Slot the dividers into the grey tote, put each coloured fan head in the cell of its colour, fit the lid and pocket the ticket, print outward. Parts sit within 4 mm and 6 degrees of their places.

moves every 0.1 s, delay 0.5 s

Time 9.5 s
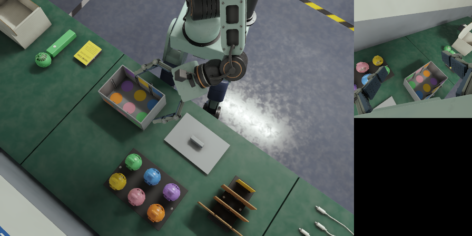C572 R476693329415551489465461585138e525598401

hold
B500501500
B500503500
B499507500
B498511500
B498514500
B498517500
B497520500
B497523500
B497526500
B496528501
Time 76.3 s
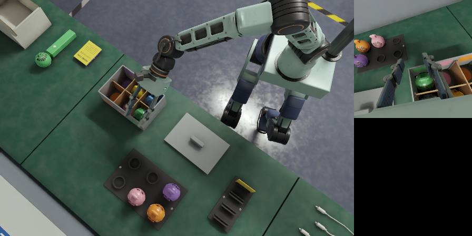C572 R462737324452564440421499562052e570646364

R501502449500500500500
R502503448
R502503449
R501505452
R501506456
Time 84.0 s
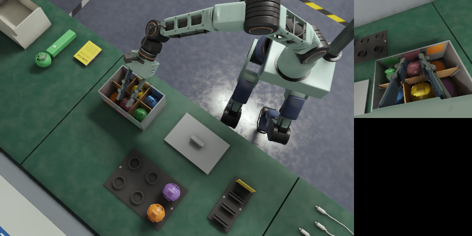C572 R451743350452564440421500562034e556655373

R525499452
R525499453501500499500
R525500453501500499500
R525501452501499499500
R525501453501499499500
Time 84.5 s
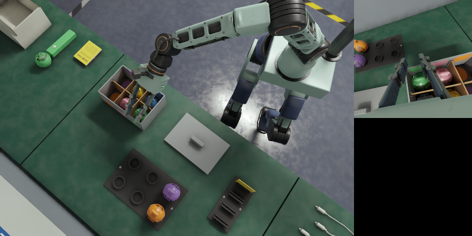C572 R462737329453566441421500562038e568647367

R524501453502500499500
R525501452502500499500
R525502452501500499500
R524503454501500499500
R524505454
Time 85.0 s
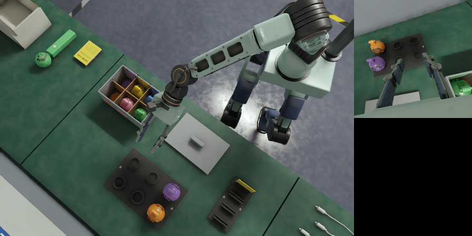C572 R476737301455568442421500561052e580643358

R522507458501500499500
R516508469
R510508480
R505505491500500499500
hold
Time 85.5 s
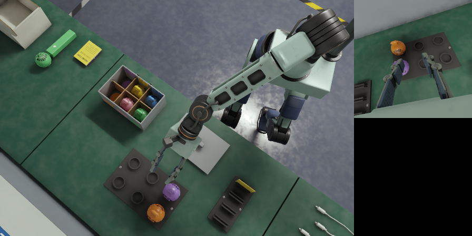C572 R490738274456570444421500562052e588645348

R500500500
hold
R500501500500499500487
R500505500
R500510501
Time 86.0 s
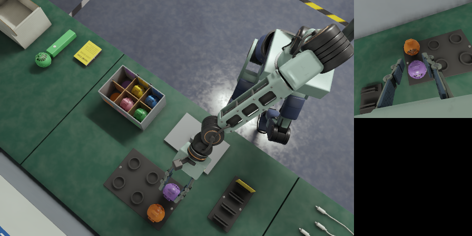C572 R495741265457572445422500562052e590647342

R500512501
R500511501500499501500
hold
R500502500500500500500
R500500500
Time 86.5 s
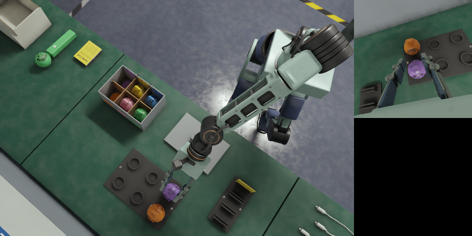C572 R495743265458572445421500561040e589648342

R500500500500500500484
hold
R500500500
hold
hold
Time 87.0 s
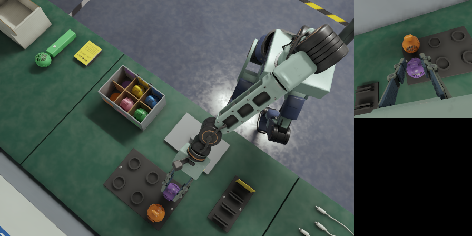C572 R495746265457571444420500561039e587649342

R500500500500500500495
R500498500
R500489500
R499477501
R496466509
R491462520
R486467531
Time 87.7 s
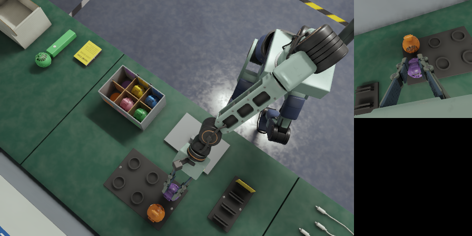C572 R495746265457571444420500561027e587649342

R482475539
R480483543
R480487544
R480489545
R478491547
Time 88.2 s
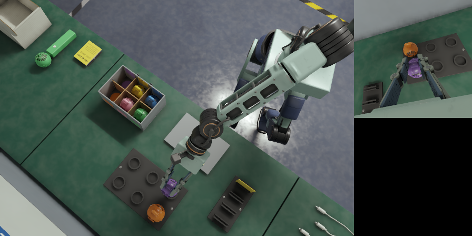C572 R492731271457571444420500561027e592643348

R479493547
R479495546
R480495546
R479497546
R479498547
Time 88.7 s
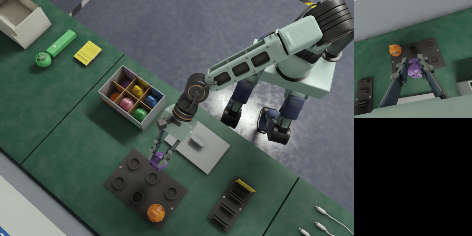C572 R483723293457571444420500561027e589640357

R478498547500501500500
R479498548
R479499547
R479499546
R479500546
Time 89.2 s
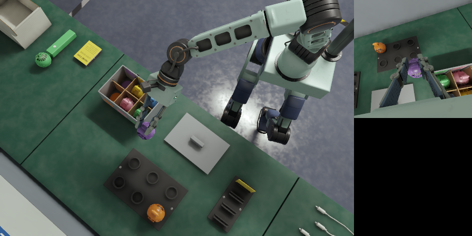C572 R470720321458571444420500560027e581640365

R479500547
R479501546
R480502546
R482503542
R486504532
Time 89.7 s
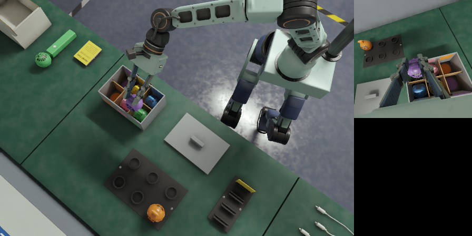C572 R460720344457571445421500561027e572643370

R491505519
R496503509
hold
hold
hold
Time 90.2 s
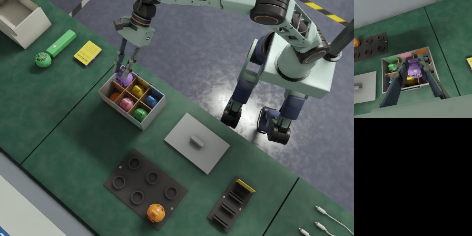C572 R449721371458572445421500561027e558652380

R500509499
R500519499
R500526499
R501528500
R501530500500501500500
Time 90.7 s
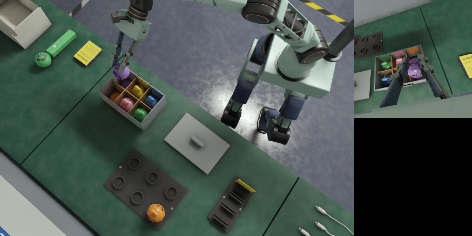C572 R447722374457571445421500561027e556653381

R500530501
R500529501
R500526500
R500519500
R500512500
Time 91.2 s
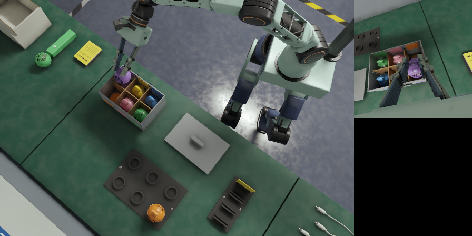C572 R447733374457571445421500561027e553656380

R500505500
hold
R500500500
hold
R500500500500500500510
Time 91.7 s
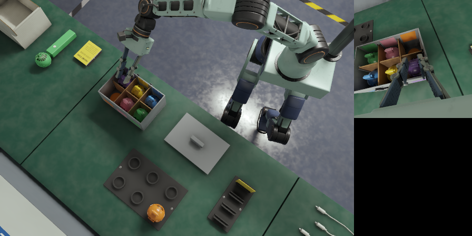C572 R447747374457571445421500562027e550660380

R500500500500500500507
hold
hold
R500497500
R500484500
R501471497
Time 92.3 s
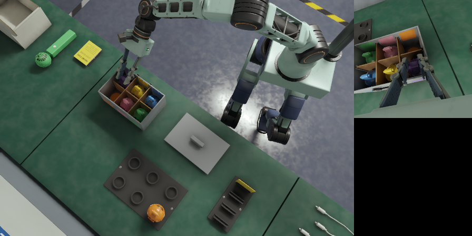C572 R447747374457571445421500562027e550660380

R506473479
R511486460
R513494449
R514496448500499501518
R515498448
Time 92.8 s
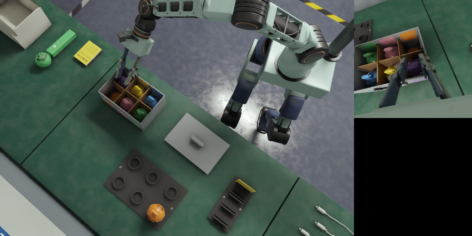C572 R447743374456571445421500562034e552658380

R514499449
R514499448
R514500448499500500500
R515500448
R514500448
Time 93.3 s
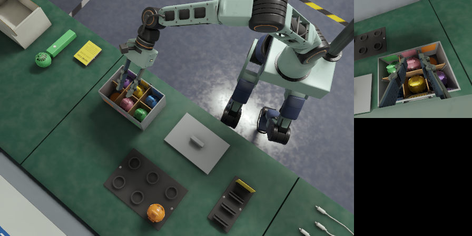C572 R452736354456571445421499561037e560651372

R514500449
R514500449
R514500449
R514500449
R514501448
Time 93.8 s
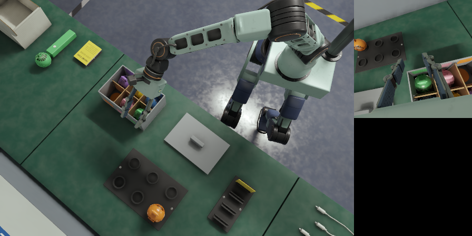C572 R461736323456570444421499561052e570648360

R514501448
R514502449
R515502448499500500500
R515503448
R514503449
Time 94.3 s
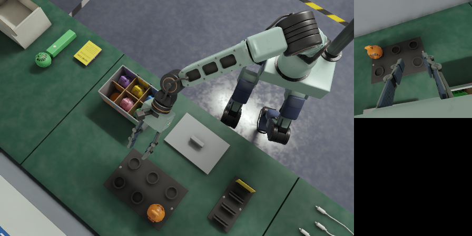C572 R468736297456570444421500561052e575649352

R514504450
R512506454499500501500
R509508466
R506508478
R502505491
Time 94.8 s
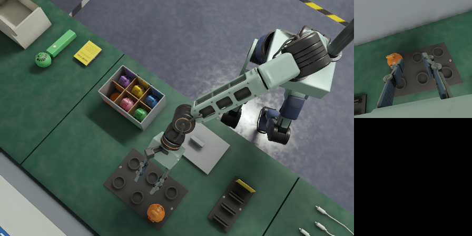C572 R476737266456570444421500561052e581656337

R501502497
hold
hold
hold
R500505500500500500487
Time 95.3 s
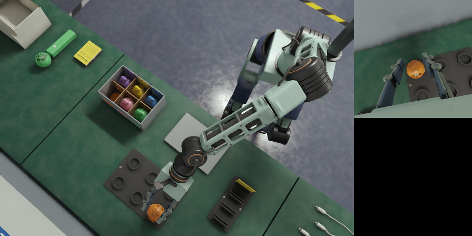C572 R481741247456570443421500561052e583663328

R500510500
R500513500
R501510501500499500500
R501506501
hold
hold
